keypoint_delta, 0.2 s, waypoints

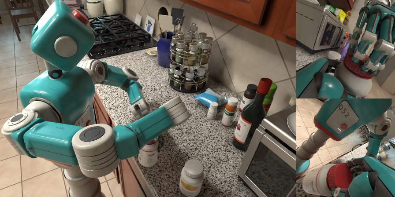R 2 487 454, -1 100 2, -68 -2 73, 43, tips 6 8 82, 15 60 84, 4 61 83, -9 58 80, -18 58 72. L 4 534 458, -30 19 -94, -95 2 31, 55, tips 10 6 82, 13 -59 83, 3 -60 83, -8 -60 80, -19 -57 73. Camera 674, 0 61 79, 100 0 0

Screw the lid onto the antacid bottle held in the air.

R500500500491501509511501490t502506499i500498500m500498500r500500500l500501500 L499499501518501493489502504t502465499i500524497m500511499r501506500l500502500
